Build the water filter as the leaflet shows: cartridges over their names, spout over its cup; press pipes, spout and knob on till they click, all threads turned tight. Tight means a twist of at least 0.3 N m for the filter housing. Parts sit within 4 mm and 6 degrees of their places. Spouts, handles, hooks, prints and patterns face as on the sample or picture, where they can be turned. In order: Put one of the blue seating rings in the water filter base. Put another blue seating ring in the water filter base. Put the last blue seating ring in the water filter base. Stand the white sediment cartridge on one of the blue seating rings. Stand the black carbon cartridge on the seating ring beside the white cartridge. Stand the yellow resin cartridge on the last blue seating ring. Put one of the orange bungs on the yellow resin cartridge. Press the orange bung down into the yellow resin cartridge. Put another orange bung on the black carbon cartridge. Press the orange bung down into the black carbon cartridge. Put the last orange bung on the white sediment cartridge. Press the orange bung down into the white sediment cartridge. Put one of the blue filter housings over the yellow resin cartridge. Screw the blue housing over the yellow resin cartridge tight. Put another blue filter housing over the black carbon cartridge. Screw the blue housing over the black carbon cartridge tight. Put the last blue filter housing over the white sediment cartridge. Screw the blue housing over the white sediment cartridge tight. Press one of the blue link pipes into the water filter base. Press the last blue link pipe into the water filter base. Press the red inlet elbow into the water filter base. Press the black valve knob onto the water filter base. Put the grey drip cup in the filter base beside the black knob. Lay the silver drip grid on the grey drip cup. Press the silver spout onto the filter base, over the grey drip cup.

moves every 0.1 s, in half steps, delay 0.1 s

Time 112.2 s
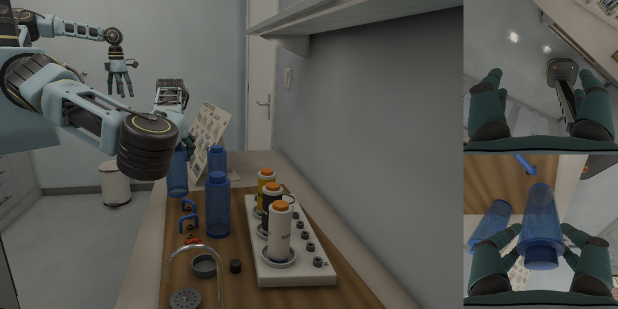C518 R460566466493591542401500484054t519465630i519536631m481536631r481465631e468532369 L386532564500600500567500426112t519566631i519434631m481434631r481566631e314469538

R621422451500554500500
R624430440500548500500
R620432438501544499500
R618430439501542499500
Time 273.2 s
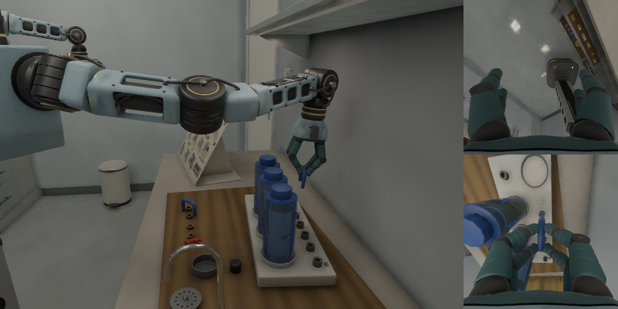C518 R550569430490600500600510498004t519491630i519512631m481511631r481490630e488519396 L355532553500600500584500446112t519566631i519434631m481434631r481566631e291469510

R481612485499492499500e492530480
R490576501500500500500
hold
hold
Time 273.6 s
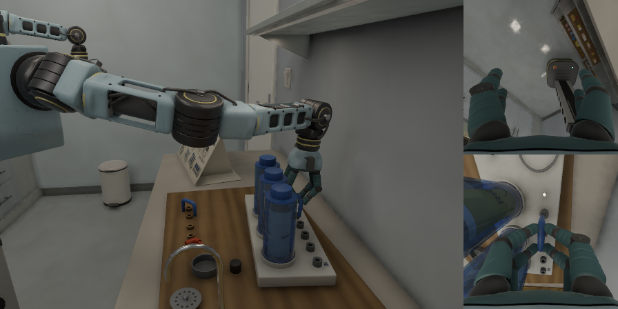C518 R548586427491600499600509504004t519491630i519512631m481511631r481490630e486524389 L355532553500600500584500446112t519566631i519434631m481434631r481566631e291469510

hold
hold
hold
R503506500500500506500
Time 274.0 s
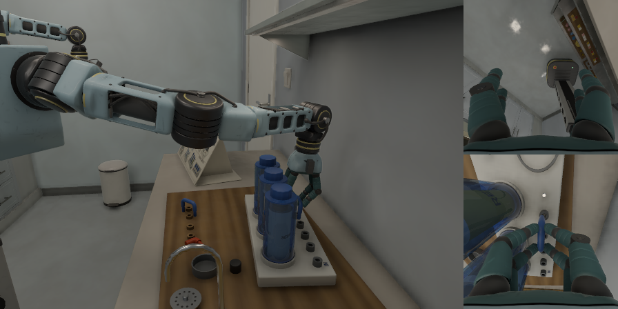C518 R548586427491600499600509503004t519491630i519512631m481511631r481490630e486525389 L355532553500600500584500446112t519566631i519434631m481434631r481566631e291469510

R503514500500498511500
R500520500501498513500
R497522500
R496516498500500503500
